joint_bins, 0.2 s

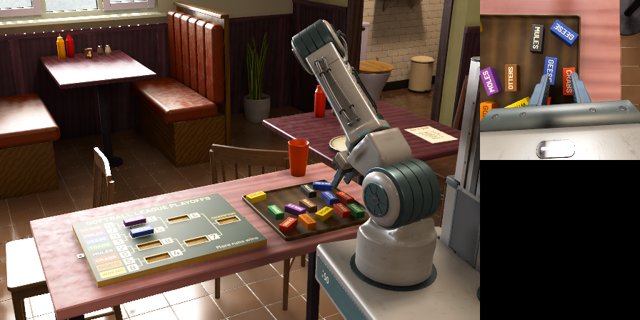R joints 77 51 -45 113 100 46 65, -83 -545 75, 12 -49 -86, -97 -26 1, 34. Torso joints 436. Base. Camera 594 856 748, -24 -90 -37, -97 26 -1

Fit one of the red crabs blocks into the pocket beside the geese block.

133 129 128 127 132 129 128 80 128 128 128 128
